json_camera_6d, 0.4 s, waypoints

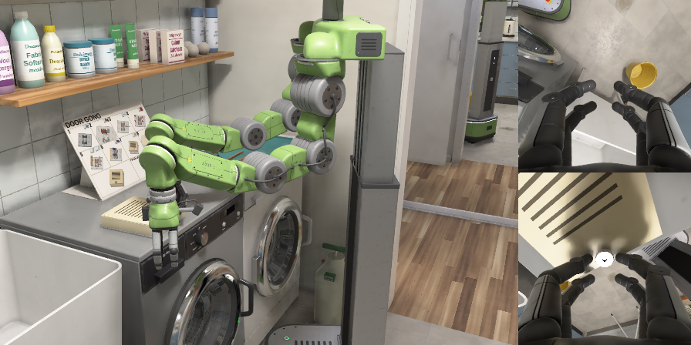R -274 117 1631, 4 96 29, 80 -21 57, 32, tips 18 -24 147, 18 24 146, -18 24 146, -18 -24 146. L -218 207 1270, 2 97 25, 14 25 -96, 25, tips 18 20 146, 18 -20 147, -18 -20 146, -18 20 146. Base. Camera 1573, 0 -94 -34
{"right": {"position": [-0.274, 0.117, 1.631], "rotation": [-0.605, -0.203, 0.770, 0.795, -0.206, 0.571], "gripper": 0.032, "thumb": [0.018, -0.024, 0.147], "index": [0.018, 0.024, 0.146], "middle": [-0.018, 0.024, 0.146], "ring": [-0.018, -0.024, 0.146]}, "left": {"position": [-0.218, 0.207, 1.270], "rotation": [0.991, -0.051, 0.127, 0.135, 0.249, -0.959], "gripper": 0.025, "thumb": [0.018, 0.020, 0.146], "index": [0.018, -0.020, 0.147], "middle": [-0.018, -0.020, 0.146], "ring": [-0.018, 0.020, 0.146]}, "base": [0.000, 0.000, 0.000]}

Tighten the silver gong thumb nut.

{"right": {"position": [-0.267, 0.112, 1.645], "rotation": [-0.997, 0.075, 0.000, -0.025, -0.340, 0.940], "gripper": 0.033, "thumb": [0.018, -0.024, 0.147], "index": [0.018, 0.024, 0.146], "middle": [-0.018, 0.023, 0.146], "ring": [-0.018, -0.024, 0.146]}, "left": {"position": [-0.218, 0.207, 1.270], "rotation": [0.991, -0.050, 0.127, 0.135, 0.248, -0.959], "gripper": 0.024, "thumb": [0.018, 0.020, 0.146], "index": [0.018, -0.020, 0.147], "middle": [-0.018, -0.020, 0.147], "ring": [-0.018, 0.020, 0.147]}, "base": [0.000, 0.000, 0.000]}
